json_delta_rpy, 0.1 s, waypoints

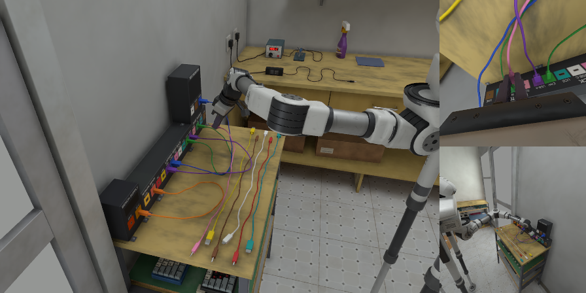R 861 -192 88, 39 -7 -92, 17 99 0, 10. Base. Camera 525 847 721, 25 -79 -56, -96 -29 -2

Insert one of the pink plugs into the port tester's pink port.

{"arm": {"position": {"x": 14.4, "y": 3.6, "z": -10.5}, "rotation": {"roll": 0.1, "pitch": -0.1, "yaw": 5.8}, "grip": 0.00}, "base": {"forward": 0.3, "left": -0.1, "turn_left": 0.0}}
